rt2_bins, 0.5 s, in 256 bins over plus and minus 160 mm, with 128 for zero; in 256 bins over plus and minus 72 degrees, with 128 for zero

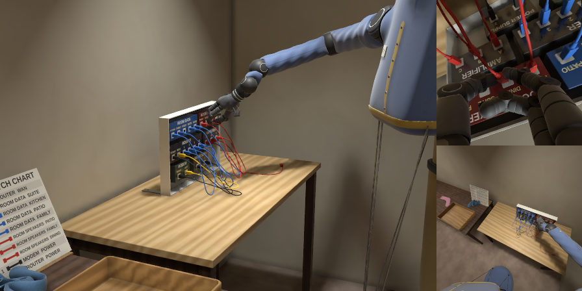R 755 -660 1090, 67 -31 -67, 67 65 36, 0, tips 0 -30 173, 15 -3 169, -15 -25 119. Base. Camera 826 1847 1573, -4 -97 -23, -100 4 0

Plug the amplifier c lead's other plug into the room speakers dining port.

0 130 127 128 128 128 128 255 128 128 128 128 129 129 128 128 128 128 128 128
